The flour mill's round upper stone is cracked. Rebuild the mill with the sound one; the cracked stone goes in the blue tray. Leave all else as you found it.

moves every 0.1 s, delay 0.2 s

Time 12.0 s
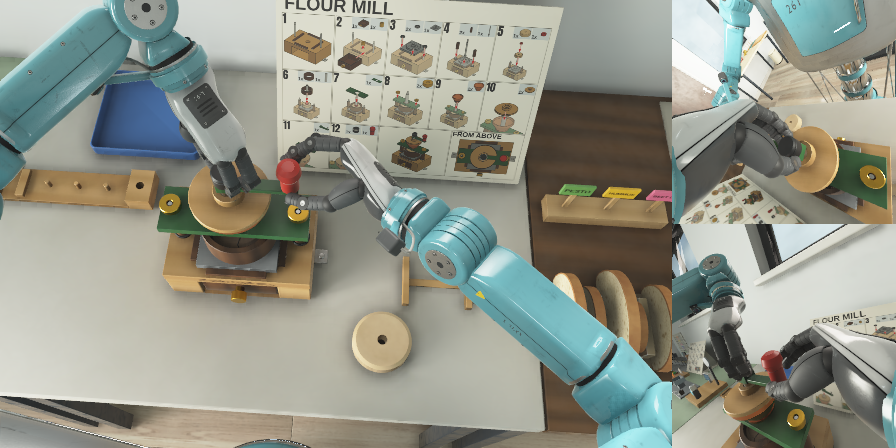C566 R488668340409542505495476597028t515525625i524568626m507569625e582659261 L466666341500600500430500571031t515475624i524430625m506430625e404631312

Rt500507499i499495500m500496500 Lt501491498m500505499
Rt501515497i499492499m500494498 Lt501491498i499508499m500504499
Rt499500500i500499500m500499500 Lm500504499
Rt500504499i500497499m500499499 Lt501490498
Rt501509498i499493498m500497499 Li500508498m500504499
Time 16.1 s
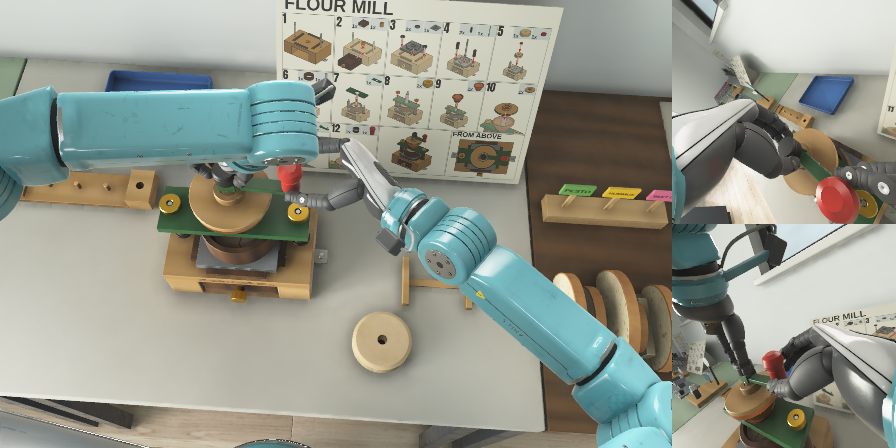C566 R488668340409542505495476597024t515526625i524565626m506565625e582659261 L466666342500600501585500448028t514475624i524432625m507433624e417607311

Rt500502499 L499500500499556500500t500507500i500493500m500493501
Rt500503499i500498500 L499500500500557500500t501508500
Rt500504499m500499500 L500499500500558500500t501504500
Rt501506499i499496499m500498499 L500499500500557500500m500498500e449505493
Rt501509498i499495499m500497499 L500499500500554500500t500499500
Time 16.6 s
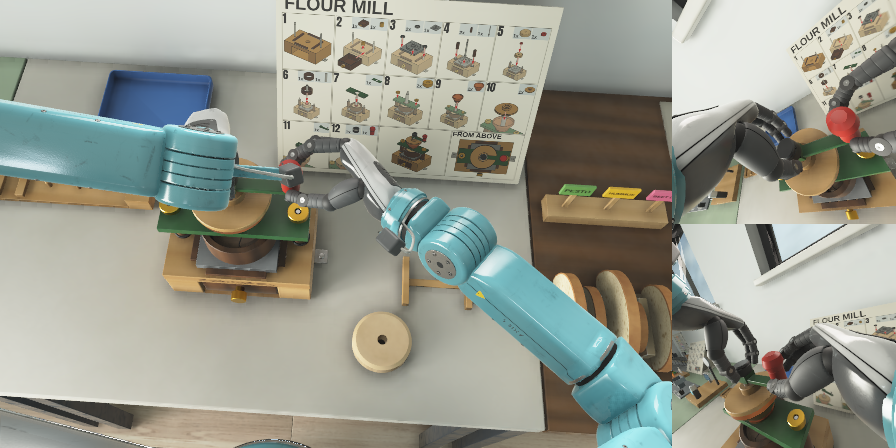C566 R488668340409542505495476597023t515527624i524566625m506565625e582659261 L466667341500600500506500400043t515483624i524425625m507425625e393602310

Rt501507499 L500499500500551500500
Rt500505499i500496499m500499500 L500500501499547499500
Rt500503499i500497499m500501500 L500500502499543499500
Rt500502499 L500499502500541499500
Rt500501500m500501501 L501499502500540499500
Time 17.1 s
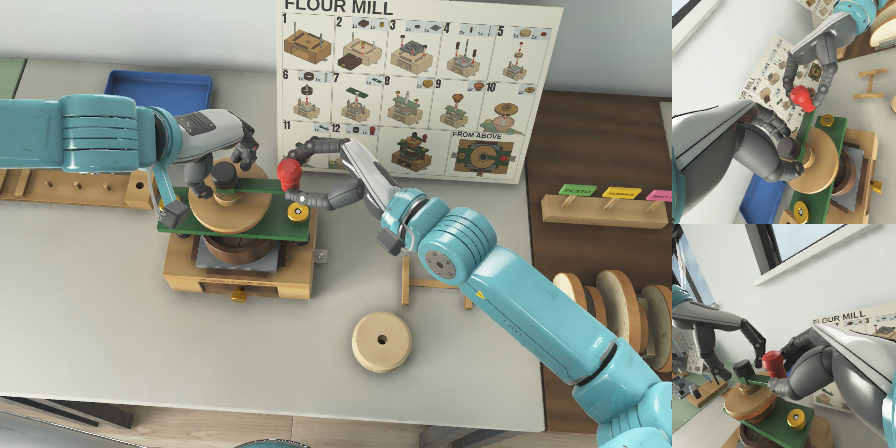C566 R488668340409542505495476597021t516528624i524565626m506563624e582659261 L466667341499600500424499435044t515483624i524424625m507424625e378606306

Rt500501500i499498500m500501501 L501500501500542500500e507536506
Rt500504499i499496499m500499500 L500500500500545500500e516543508
Ri499497499 L499501500500549500500
Rt501504500m500499500 L500501500500553500500t500498500i500502500m500502500
Rt500502500m500501500 L501500500500552500500t500492500i500508500m500508500
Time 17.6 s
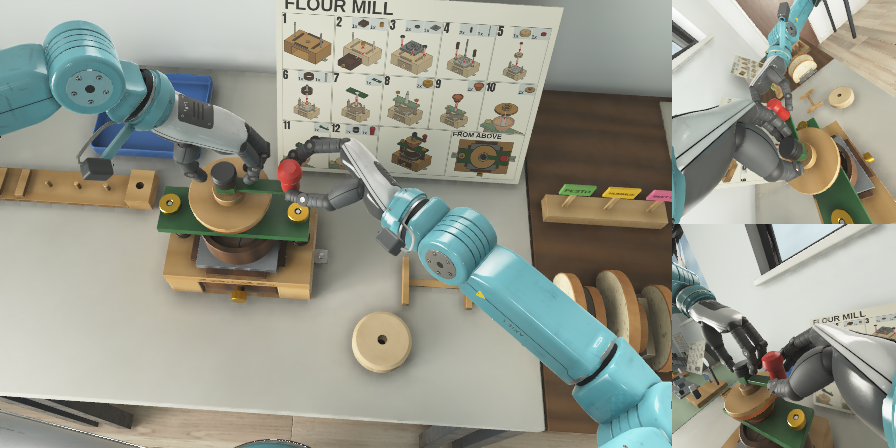C566 R488668340409542505495476597022t515528624i523565625m506564625e582659261 L466666341500600500400500506044t515483624i524424625m507424625e383622309

Rt500503500i500497500m500501500 L501500500500546500500t500497500i500502500m500501500
Rt500502500 L500500500501529501500t501483497i499508499m499508498
Ri500498500 Lt500498500i500504500m500503500
L499500500501502501500t500498500i500505500m500504500
Lt500505501i500499500m500503501
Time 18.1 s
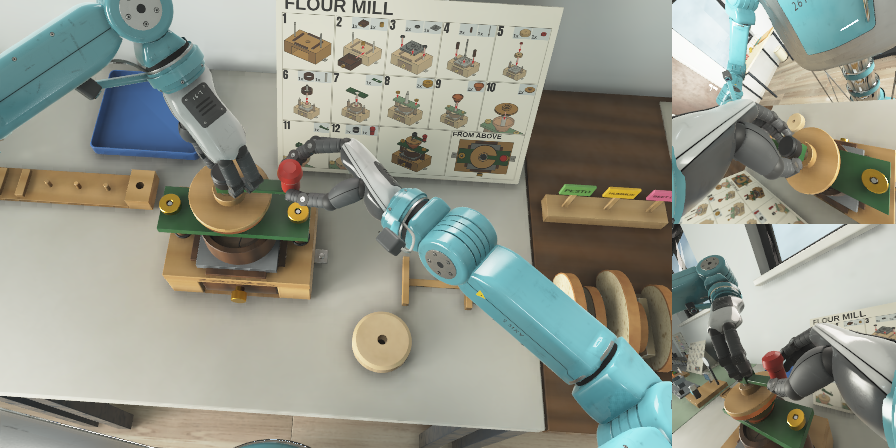C566 R488668340409542505495476597022t515527625i523565626m506564625e582659261 L466666341501600500430501571028t515473623i523430625m506430624e402624312

Rt500502499 Lt501485496i499507498m500506498
L500500501500492501500t503469489i498516495m499513495
L500500501500476501500t504461483i498520493m499516492e474498498
Rt500501500 L499500500500461500500t504471489i498516495m499513494
L499500500501450500500i498518495m500514495
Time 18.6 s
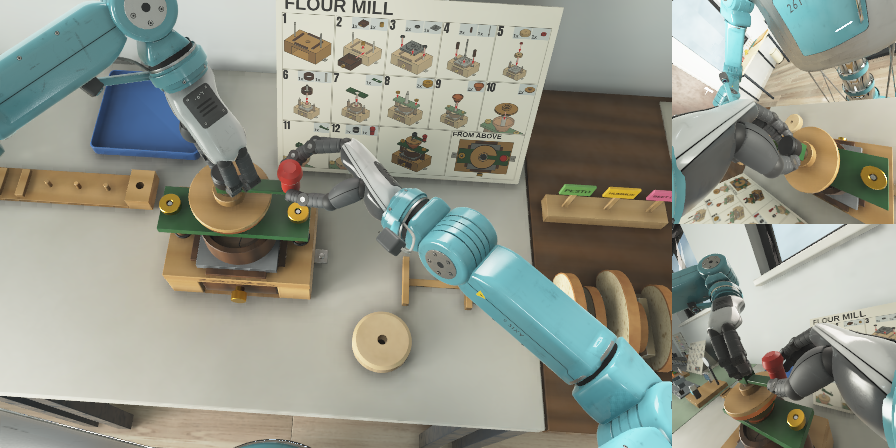C566 R488668340409542505495476597022t515527624i523565626m506564625e582659261 L466666342500600500424500565023t514471623i524432625m506434624e397624312

L500499500500447499500t505471489e454489489
Rm500501501 L500499500500450499500t505472489i497517495m500513495
L500500499500453499500t505475491i497514496m500510496
L501500499500455499500t504483495i497510497m500506497
L501500499500456499500t503489497i498507498m500503498
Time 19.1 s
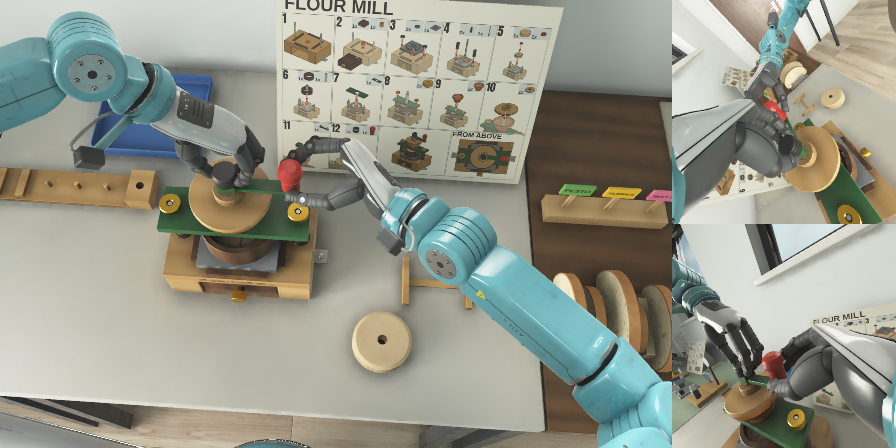C566 R488668340409542505495476597023t515527625i523565626m506565625e582658261 L466666342499600501401499484022t514471623i525433625m506435624e378617307

L500500500499455499500t503494499i499505499m500501500e504491501
L500500500500451499500t503495499i499505499m500501500
L501500501500448500500t503491498i499507498m500503499
L501500501500445500500t503484496i498510498m500506498
L501500501500444500500t504479494i498512497m500508497
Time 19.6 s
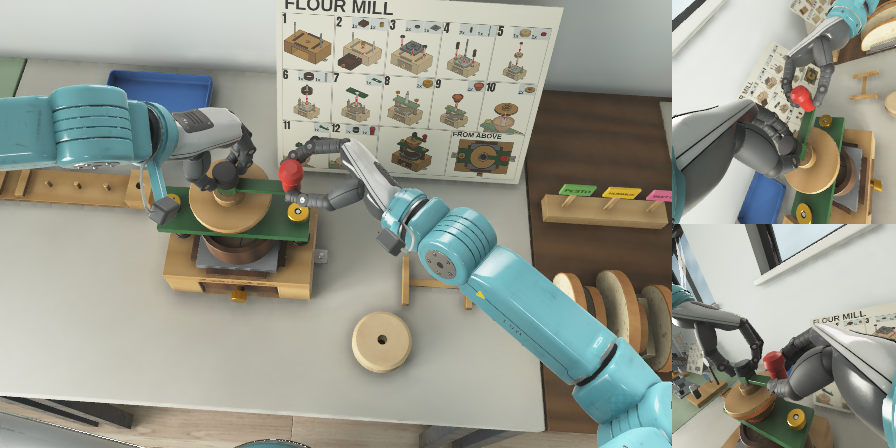C566 R488668340409542505495476597023t515527625i523565626m506565626e582658261 L466666341500600500445500417025t515473624i524432625m506434625e381612308

L501500501500443500500t504477493i498512497m500508497e550497508
L500500501500442501500t504478493
L500501500500442501500t504480494i498511497m500506498e556491501
Re501502500 L500501500500443501500t504482495i498510497m500505498e553486496
L500500500500448501500t504483495
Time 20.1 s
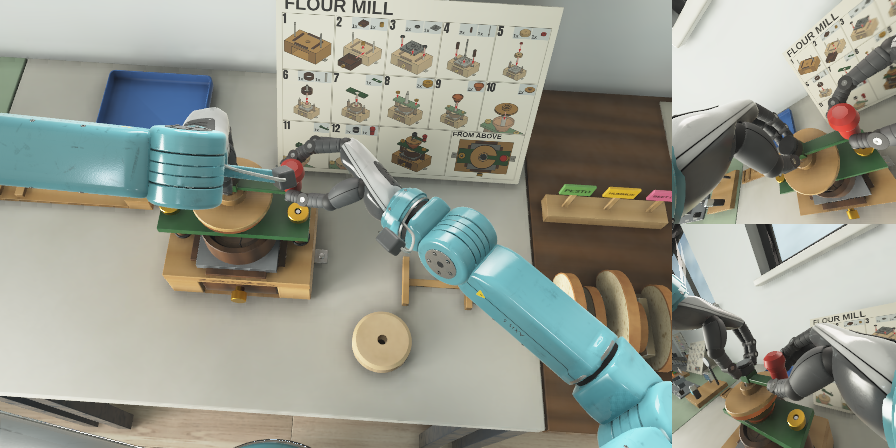C566 R488668340409542505495476597024t515527625i523565626m506565626e582658261 L466666341501600500541500409023t515473624i524433625m506435624e406610312

L500500500499457501500t503488497i499506498m500503499
L499501500499473501500t501496500i500502500m500501500
L499500500499491500500t500501500i500499500m500499500e507500499
L500500500500514500500i500499500m500498500e491488500
L500501500499534500500t500501500i500498500m500498500
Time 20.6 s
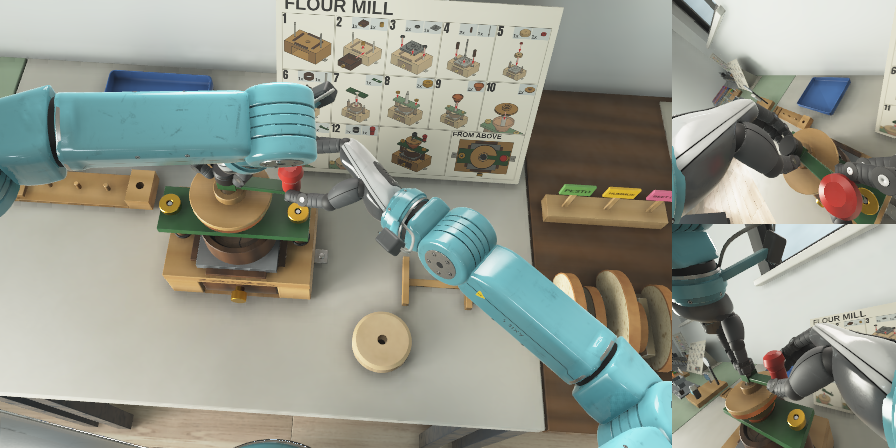C566 R488668340409542505495476597024t516527625i523566626m506565626e582659262 L466666342500600501591500458025t514474624i524433625m506435624e420610311

L499501500499548501500t500501500i500497500m500497500
L499501499499554501500t500505500i500494500m500493500e456487501
L499500499500557500500t501508500i500493500m500491501
L499499499500557500500t500508500
L499499500499557500500t500504500e448500494
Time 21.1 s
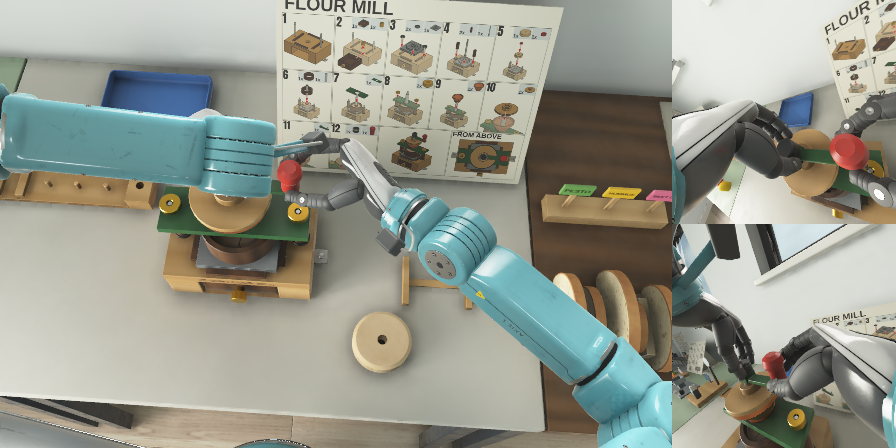C566 R488668340409542505495476597023t515527625i523565626m506565626e582659262 L466666342500600500540500408035t515479625i524428625m506429624e402604311

L500500500499557500500t500501500
L500500500500554500500t500499500
L500500500500550500500
L500500501499546499500t500499500e479506495
L500500501499543499500
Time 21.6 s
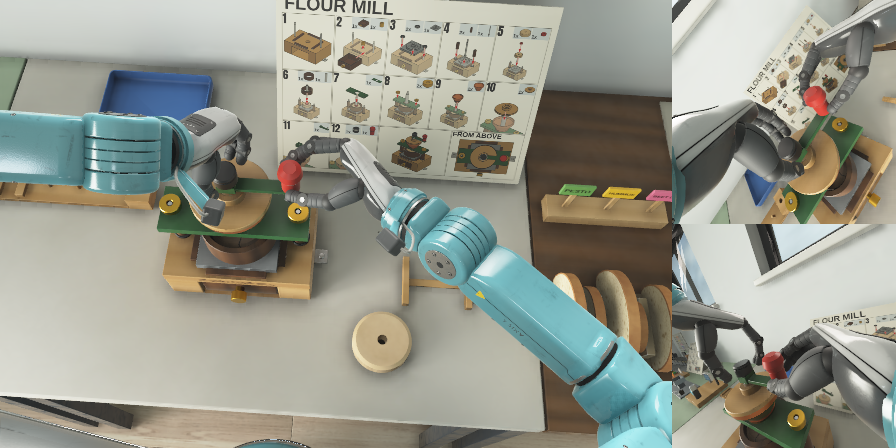C566 R488668340409542505495476597023t515527625i523565626m506565626e582658261 L466666341499600501444500417045t515484625i524424625m506424625e380606307

L500499502500541499500
L500500502500541499500e502526504
L501499501500542500500e511538507
L500500500500544500500e521541509
L500501500500550501500
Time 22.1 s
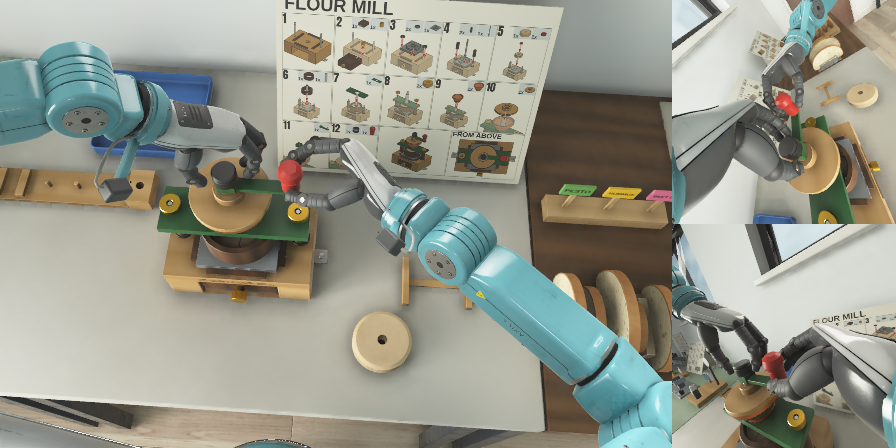C566 R488668340409542505495476597023t515527625i523565626m506565626e582658261 L466666342500600501402500479044t515483625i524424625m506424625e379617308

L500501500500553501500t500496500i500504500m500504500
L501500500500551500500t500490500i500510500m500510500
L501500500500541500500t501492499i500503499m500503499
L500500499500523501500t500499500i500501500m500501500
Lt500498500i500504500m500504500
